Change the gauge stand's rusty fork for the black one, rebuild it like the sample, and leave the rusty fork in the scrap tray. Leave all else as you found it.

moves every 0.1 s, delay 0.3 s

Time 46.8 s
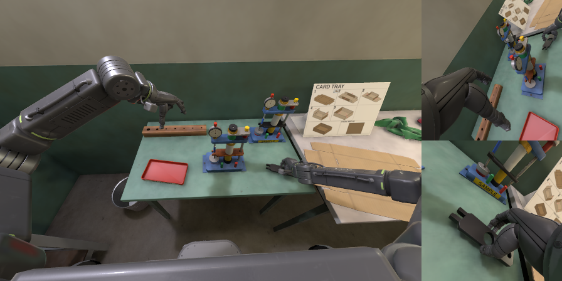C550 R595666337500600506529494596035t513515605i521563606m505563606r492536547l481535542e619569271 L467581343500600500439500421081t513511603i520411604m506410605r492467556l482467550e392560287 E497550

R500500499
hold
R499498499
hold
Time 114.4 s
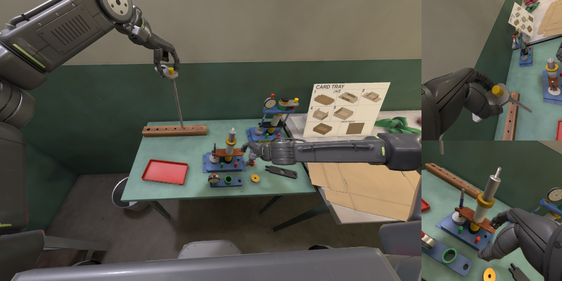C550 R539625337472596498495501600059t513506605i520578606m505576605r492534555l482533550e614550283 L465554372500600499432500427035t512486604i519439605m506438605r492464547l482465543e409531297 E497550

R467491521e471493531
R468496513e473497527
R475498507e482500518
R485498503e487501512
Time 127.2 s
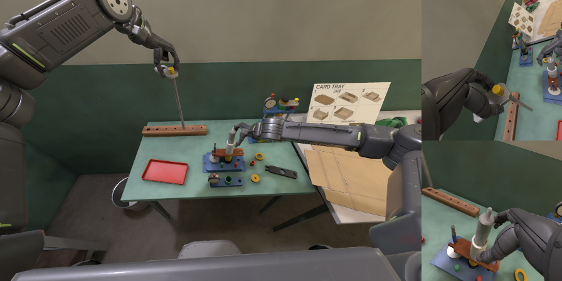C550 R528619353457591501497498600064t513501605i520577605m505578605r492534556l482533550e608558289 L465554372500600499432500427035t514486604i521439605m506438605r492464547l482465543e409531296 E497550

R496507498
R493512498i500495500m500495500
R491516498500500500500t500504500i500495500m500495500
R491516498499500500500t500504500i500495500m500495500
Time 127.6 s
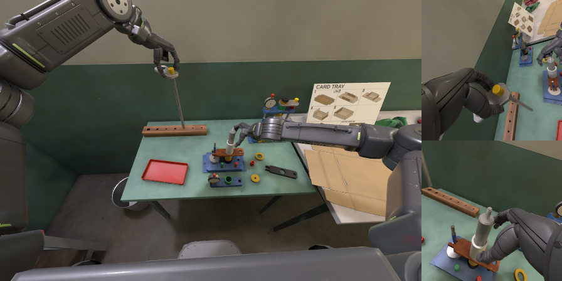C550 R527620353457590501497498600059t513503605i520575605m505575605r492534556l482533550e608559290 L465554372500600499432500427035t514486604i521439605m506438605r492464547l482465543e409531296 E497550

R493513498t500504500i500495500m500495500
Rt500504500i500495500m500495500
Rt500504500i500495500m500495500
Rt500504500i500495500m500495500
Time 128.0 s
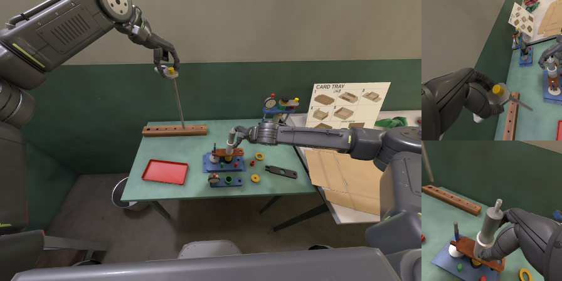C550 R524626352458591500497499600047t513509605i520568605m505568605r492534556l482533550e605562291 L465554372500600499432500427035t514486604i521439605m506438605r492464547l482465543e409531296 E497550

Rt500504500i500495500m500495500
Rt500504500i500495500m500495500
Rt500504500i500495500m500495500
Rt499500500i500499500m500495500
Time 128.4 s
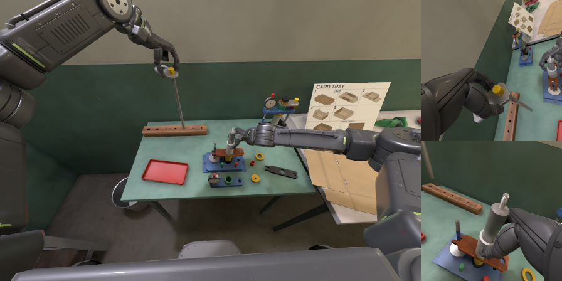C550 R524627352458591500497499600037t513513605i520562605m505562605r492534556l482533550e605563292 L465554372500600499432500427035t514486604i521439605m506438605r492464547l482465543e409531296 E497550

Rt500508499i500497499m500497499r500500499l500500499
Rt501517497i499493498m500495498r500500497l500500498
Rt502523494i499490497m500492496
Rm500491496l501500498
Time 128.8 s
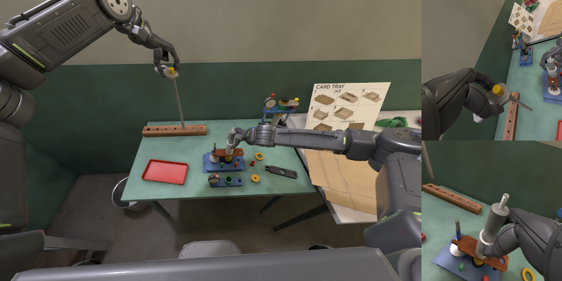C550 R524627352458591500497499600033t513513605i520559606m505559606r492534556l482533550e605563292 L465554372500600499432500427035t514486604i521439605m506438605r492464547l482465543e409531296 E497550

Rt502522494i499488497m500489496r500500498l501500498
Rt502521495r500500498
Rr500500498l500500498
hold
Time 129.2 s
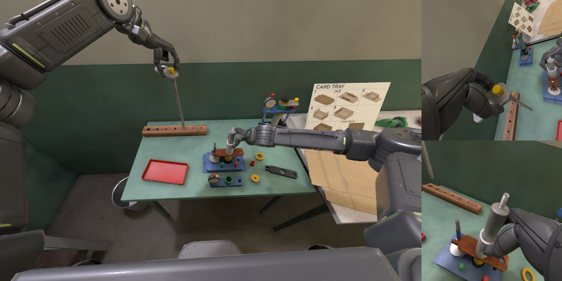C550 R524627352458591500497499600030t513516604i520559605m505559605r492534553l482533548e605563292 L465554372500600499432500427035t514486604i521439605m506438605r492464547l482465543e409531296 E497550

Rr500500498l500500498
hold
hold
Rt502522494m499490497r500501498l500501498
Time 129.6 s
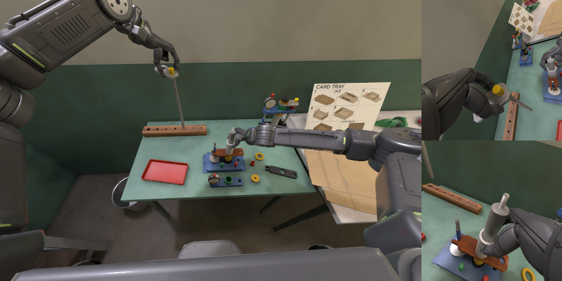C550 R524627352458591500497499600030t513516604i521558605m506558605r492534551l482533546e605563292 L465554372500600499432500427035t514486604i521439605m506438605r492464547l482465543e409531296 E497550

hold
hold
R500496499
R500491500t503522494i498488497r500501499l500501500
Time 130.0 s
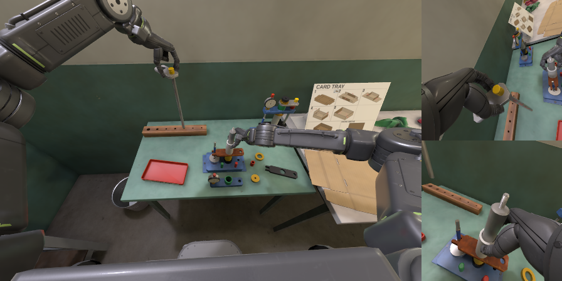C550 R524627352458591500497499600030t513516604i521558605m505558605r492534548l482534544e605563292 L465554372500600499432500427035t514486604i521439605m506438605r492464547l482465543e409531296 E497550

R500482500e500488502
R500473499e502482501
R500462499
R499452499
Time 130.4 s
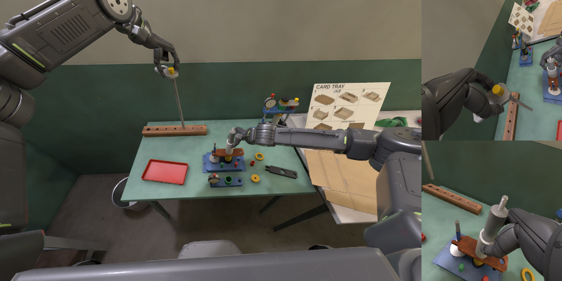C550 R524624353458591500497499600030t513516604i520559605m505558605r492535547l482535543e605561292 L465554372500600499432500427035t514486604i521439605m506438605r492464547l482465543e409531296 E497550

R499446499
R500443498
R500442498e503472496
R500442498e502472496
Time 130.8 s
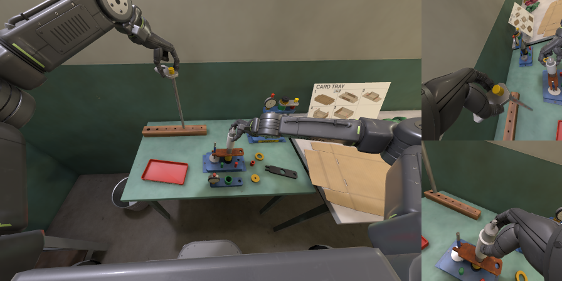C550 R524610353458591500497498600030t513516604i520558605m505558605r492535547l482535543e607553291 L465554372500600499432500427035t514486604i521439605m506438605r492464547l482465543e409531296 E497550

R499441499e500472497
R501443501e498476498
R506451512e497482500
R514463527e495488503
